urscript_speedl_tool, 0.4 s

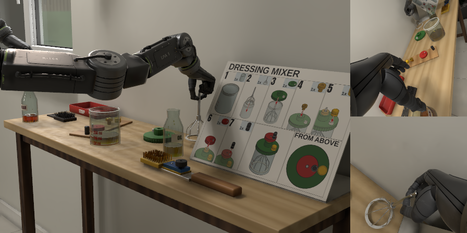R 78 253 1413, 5 100 5, 73 -7 68, 0, tips 15 29 90, 16 45 92, 5 37 54, -8 34 49, -18 33 44. L -528 181 1642, 9 100 -1, -99 9 5, 77, tips 13 5 104, 18 -84 106, 3 -84 105, -11 -84 102, -23 -81 89. Base. Camera 394, 0 21 98, 100 -1 0

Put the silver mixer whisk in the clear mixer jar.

speedl(in_tool([0.083, -0.065, -0.192, 0.00, 0.02, -0.34]), a=5) # right
rq_move(255) # right
set_thumb([0.000, 0.000, 0.000]) # right
set_index([0.000, 0.000, 0.000]) # right
set_middle([0.000, 0.000, 0.000]) # right
set_ring([-0.002, 0.002, -0.002]) # right
set_little([-0.001, 0.002, -0.002]) # right
speedl(in_tool([0.000, 0.000, 0.000, 0.00, 0.00, 0.00]), a=5) # left
rq_move(11) # left
set_thumb([0.000, 0.000, 0.000]) # left
set_index([0.000, 0.000, 0.000]) # left
set_middle([0.000, 0.000, 0.000]) # left
set_ring([0.000, 0.000, 0.000]) # left
set_little([0.000, 0.000, 0.000]) # left
set_base([0.000, 0.000, 0.000])
